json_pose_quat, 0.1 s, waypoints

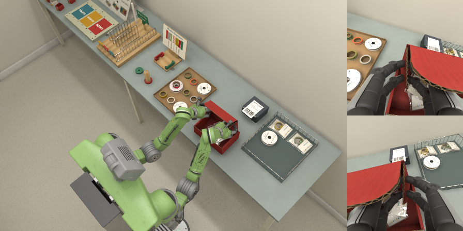R 678 -79 187, 76 3 -65, -10 -98 -16, 0, tips 18 -6 146, 18 7 145, -18 7 146, -18 -6 146. L 673 105 186, 75 3 -66, 17 -97 16, 0, tips 19 7 147, 18 -6 146, -18 -7 145, -18 6 146. Base. Camera -56 -597 1789, 30 43 -85, 73 -68 -9
{"right": {"position": [0.678, -0.079, 0.187], "rotation": [0.050, -0.906, 0.079, -0.412], "gripper": 0.000, "thumb": [0.018, -0.006, 0.146], "index": [0.018, 0.007, 0.145], "middle": [-0.018, 0.007, 0.146], "ring": [-0.018, -0.006, 0.146]}, "left": {"position": [0.673, 0.105, 0.186], "rotation": [0.036, 0.904, 0.112, 0.412], "gripper": 0.000, "thumb": [0.019, 0.007, 0.147], "index": [0.018, -0.006, 0.146], "middle": [-0.018, -0.007, 0.145], "ring": [-0.018, 0.006, 0.146]}, "base": [0.000, 0.000, 0.000]}

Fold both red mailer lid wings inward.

{"right": {"position": [0.671, -0.078, 0.179], "rotation": [0.057, -0.887, 0.080, -0.452], "thumb": [0.019, 0.010, 0.138], "index": [0.018, -0.014, 0.134], "middle": [-0.018, -0.016, 0.133], "ring": [-0.018, 0.016, 0.133]}, "left": {"position": [0.666, 0.103, 0.178], "rotation": [0.039, 0.885, 0.112, 0.451], "thumb": [0.019, -0.010, 0.138], "index": [0.018, 0.017, 0.133], "middle": [-0.018, 0.015, 0.134], "ring": [-0.018, -0.015, 0.134]}, "base": [-0.001, 0.000, -0.001]}
